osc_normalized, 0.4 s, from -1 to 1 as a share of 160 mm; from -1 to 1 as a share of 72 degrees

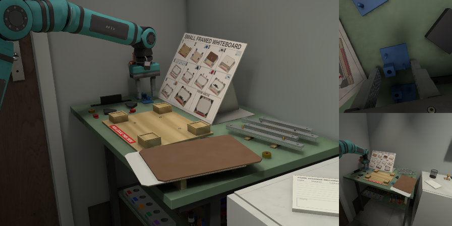R 818 221 828, 0 0 -100, -99 16 0, 48. Base. Camera 58 -1116 1258, 52 80 -32, 83 -56 -5

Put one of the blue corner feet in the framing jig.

[-0.001, 0.003, -0.016, 0.000, 0.000, 0.000, 0.14, 0.000, 0.000, 0.000]
